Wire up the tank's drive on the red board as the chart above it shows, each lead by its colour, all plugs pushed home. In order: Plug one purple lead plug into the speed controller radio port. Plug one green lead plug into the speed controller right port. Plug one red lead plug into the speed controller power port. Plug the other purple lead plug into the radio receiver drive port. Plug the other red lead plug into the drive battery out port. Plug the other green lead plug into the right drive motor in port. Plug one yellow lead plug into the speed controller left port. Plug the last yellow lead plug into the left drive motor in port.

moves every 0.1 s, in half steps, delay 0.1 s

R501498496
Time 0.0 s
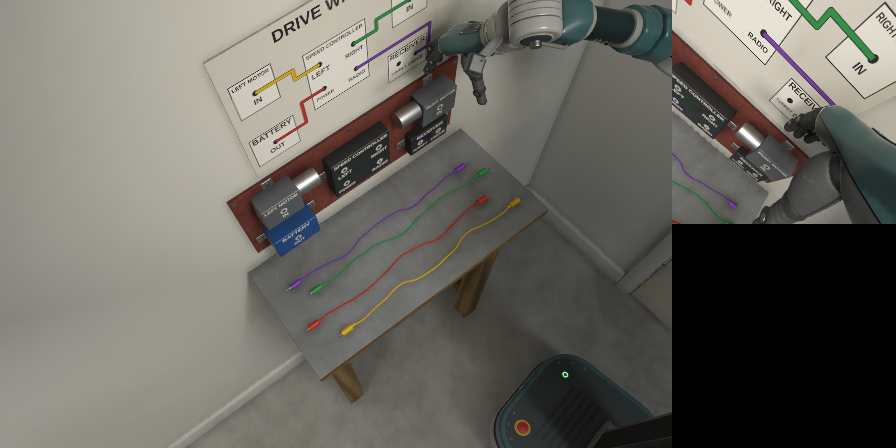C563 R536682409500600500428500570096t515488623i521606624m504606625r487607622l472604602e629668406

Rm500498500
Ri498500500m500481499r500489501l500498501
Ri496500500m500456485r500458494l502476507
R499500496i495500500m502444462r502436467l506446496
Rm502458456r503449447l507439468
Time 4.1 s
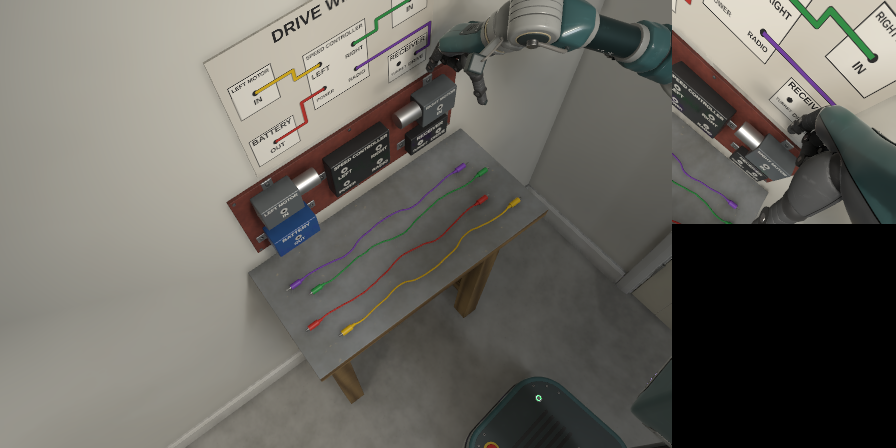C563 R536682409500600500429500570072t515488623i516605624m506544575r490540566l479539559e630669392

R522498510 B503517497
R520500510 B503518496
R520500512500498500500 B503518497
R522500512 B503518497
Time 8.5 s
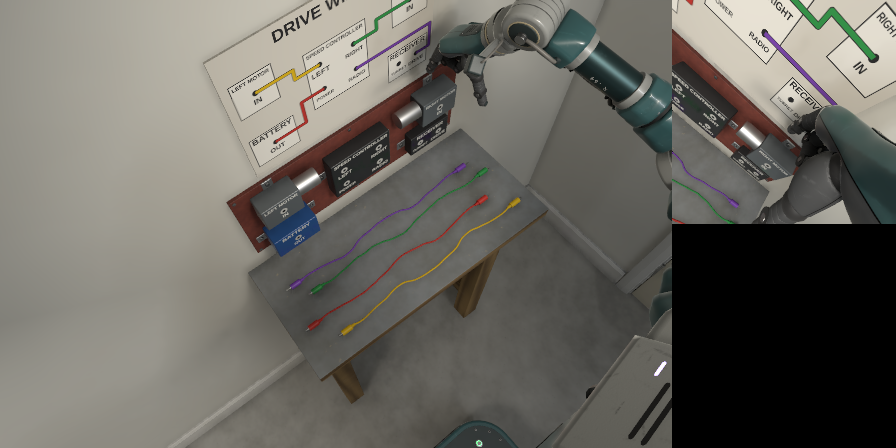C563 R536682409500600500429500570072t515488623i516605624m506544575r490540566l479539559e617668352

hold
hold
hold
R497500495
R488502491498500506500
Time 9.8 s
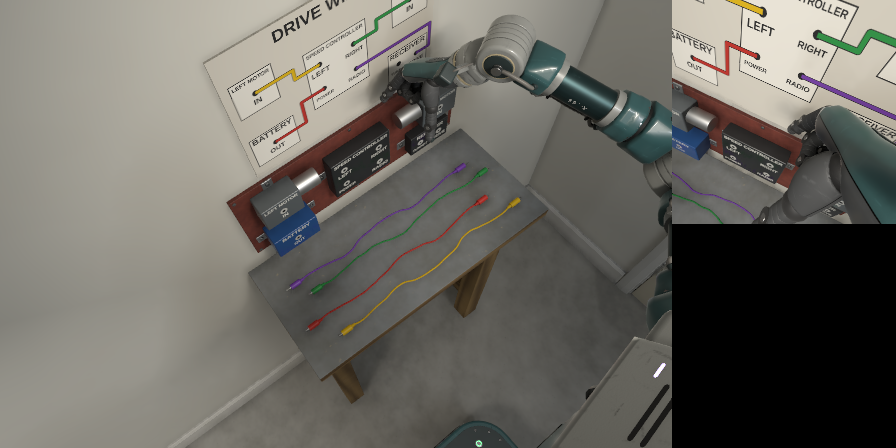C563 R508687392460587471437497578072t515488623i516605624m506544575r490540566l479539559e614673352

R402498409431518550500e486532498
R409490407418518550500e486534496
R417486409408520548500e487534494
R429482417401520546500e485536494
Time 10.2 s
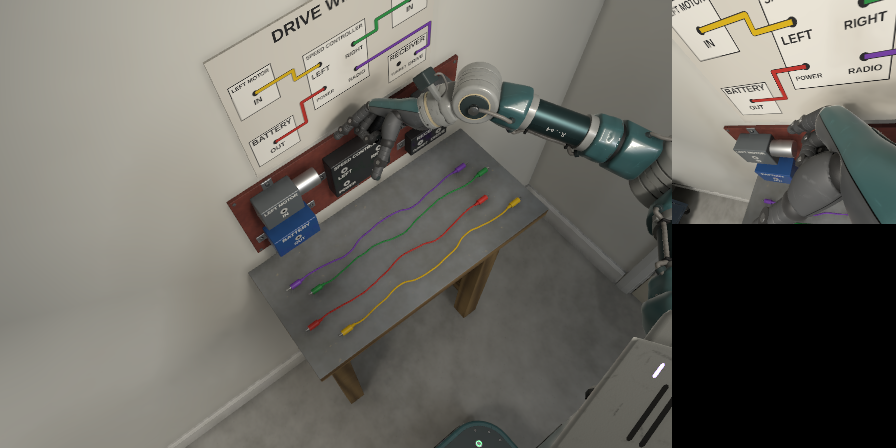C563 R487684372430541442445521581072t515488623i516605624m506544575r490540566l479539559e611680352

R441482428393520542500e488538492
R453482442386520538500e488540491
R464488455383518533500e487542488
R473500468382518530500
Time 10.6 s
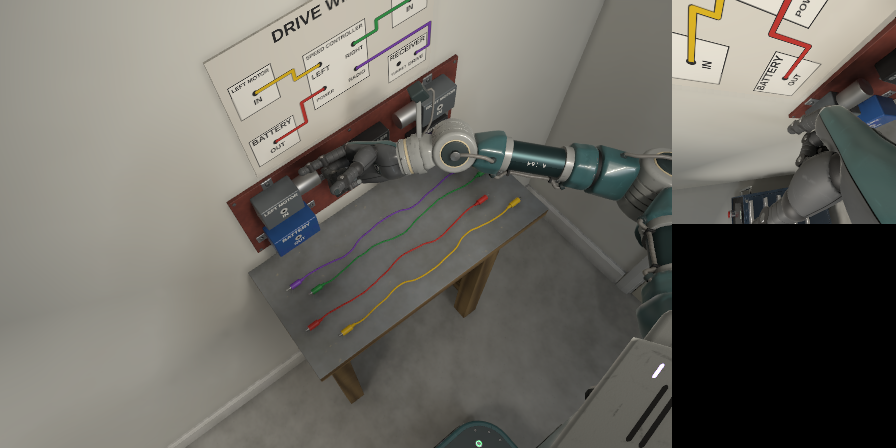C563 R475678359419471449443562554072t515488623i516605624m506544575r490540566l479539559e608688350

R482510481381518526500
R489524487384516523500
R494534492391514520500
R498542493398514518500e492540483
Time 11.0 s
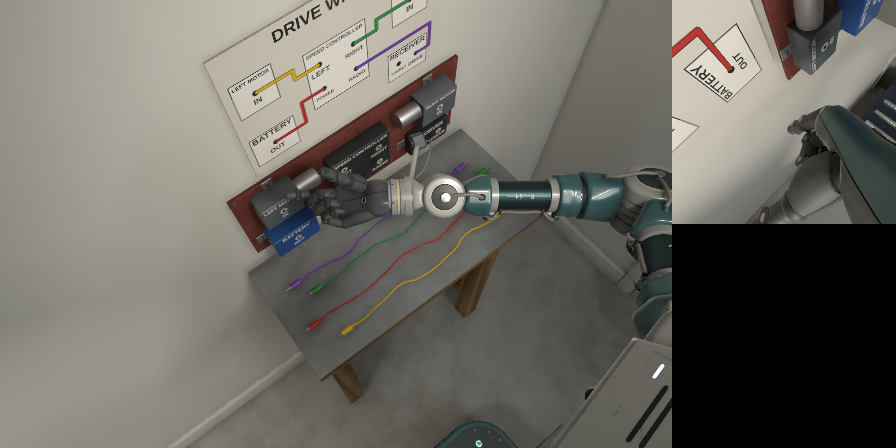C563 R472680358425434505434575498072t515488623i516605624m506544575r490540566l479539559e606696347

R502548494405514514500e493526488
R505552491416514513500e495526486
R507554489425514511500e496526484
R507550489438512508500e497522487
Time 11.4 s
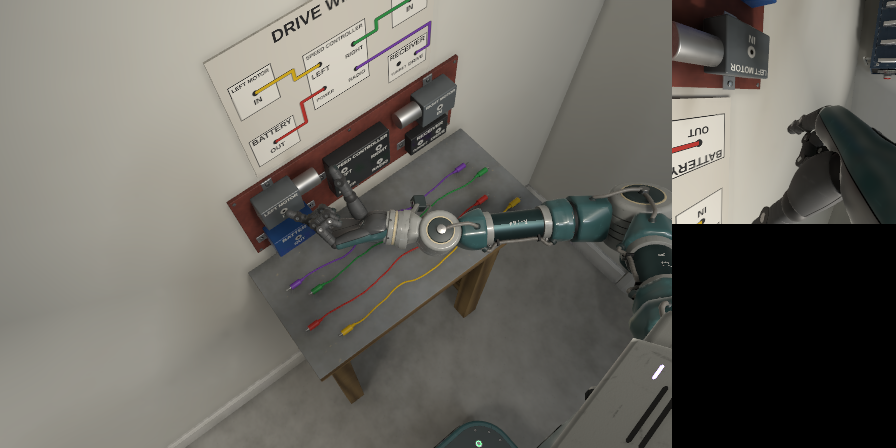C563 R473690359433445550426556463072t515488623i516605624m506544575r490540566l479539559e604700345

R507542489448510507500e498516491
R505532489462508504500e500512494
R505522491474506503500e499508496
R502512494487504503500
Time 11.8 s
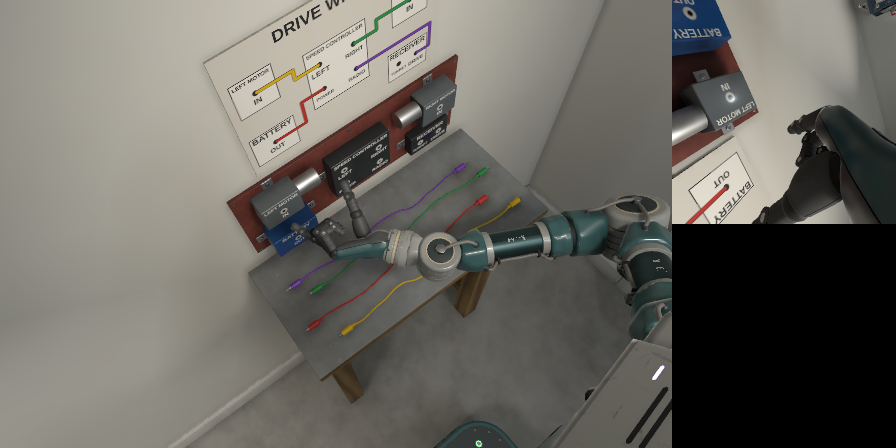C563 R475701358441468574420533450072t515488623i516605624m506544575r490540566l479539559e604704343

hold
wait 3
R499498496
R500496494
hold
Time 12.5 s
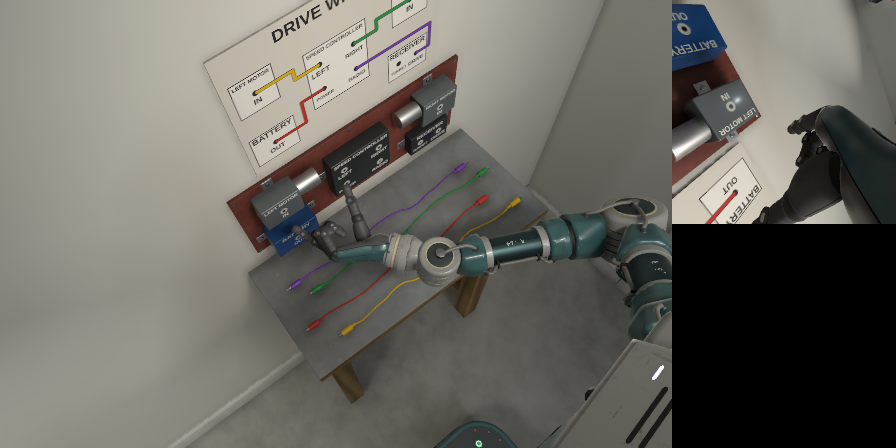C563 R475702358442470576419530450072t515488623i516605624m506544575r490540566l479539559e604704343

hold
hold
R496518493496500501500t500504501i500497501
R491536487489504503500t500509501i500491501
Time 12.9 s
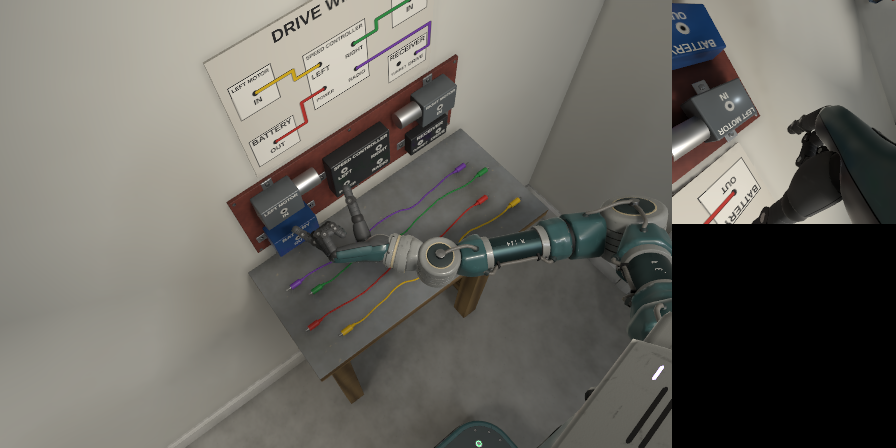C563 R475704358442471576419530450071t515489623i516605624m506544575r490540566l479539559e603705342

R488544484470514511500t500511501i500489501
R486546484452524518500t500512500i500488500
R488544482440530521500t500511496i500488491
R490540485436530522500t500512489i500487485
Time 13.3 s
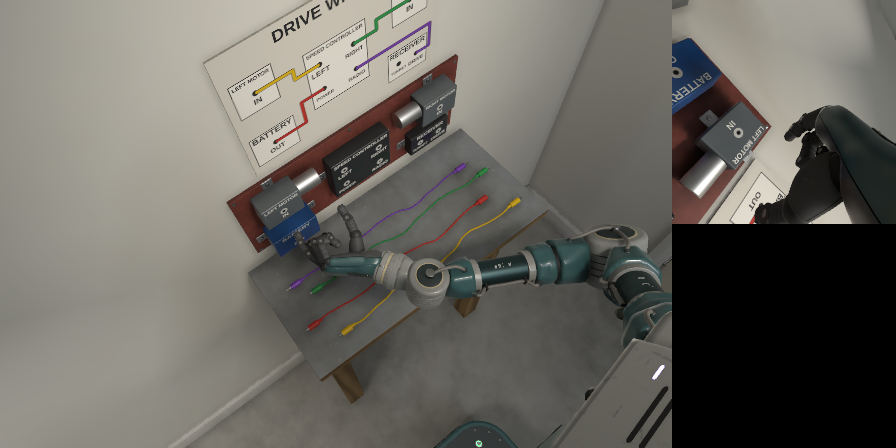C563 R473714355457492590410505457048t515504624i516588624m506544575r490540566l479539559e597718333

R491538487434530522500t500512483i500489484
R491536487434530522500t501509486i501490490e453542450
R491532487436532522500t501510492i501490497e453538450
R490532489436532524500t501510497i501491499e452536448
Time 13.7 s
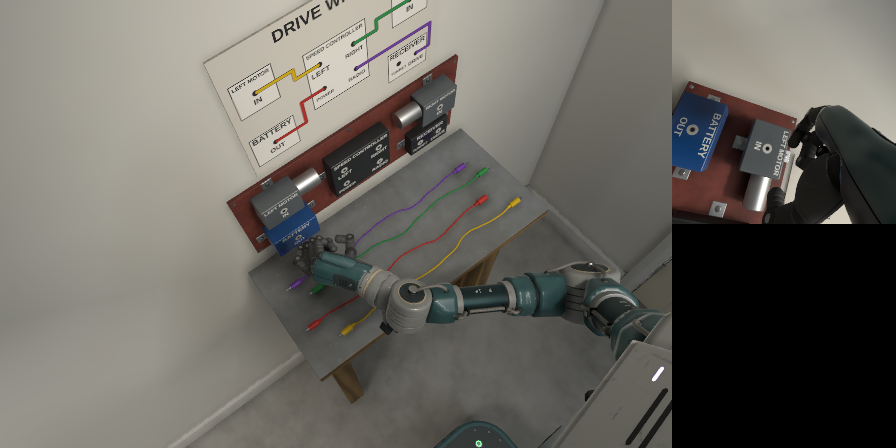C563 R471724353476533591405474484027t516517607i516574608m506544575r490540566l479539559e587728321

R490532489436530524500t501506499i501495500
R492532492436530522500t500502500i500497500
R492532492436530522500
R492532492436530522500t499500500i500499500e462504486
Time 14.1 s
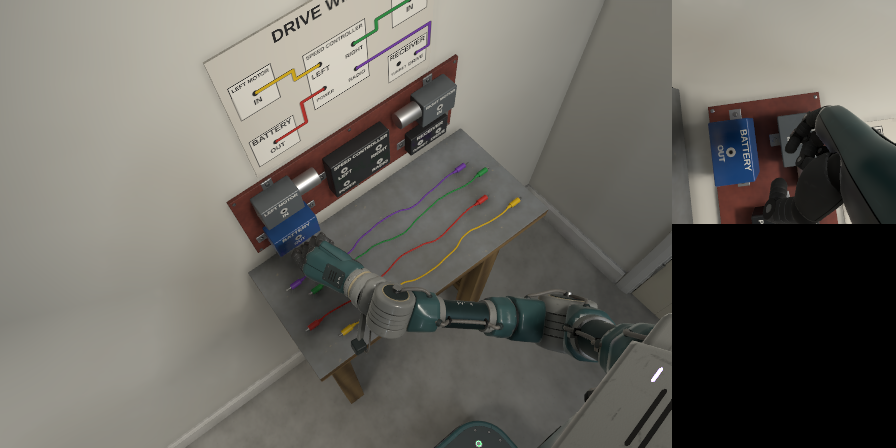C563 R470733351486570570411460522018t517523607i517568608m506544575r490540566l479539559e577734310

R492534492436530522500e474488518
R491532494436532522500t500504499i501495498m500500498r500501499l500500499e480482528
R491536494434530522500t501502500i500499500m500500499r500501500l500501500e485484525
R492536492434530524500t501503499i501497499e488490513
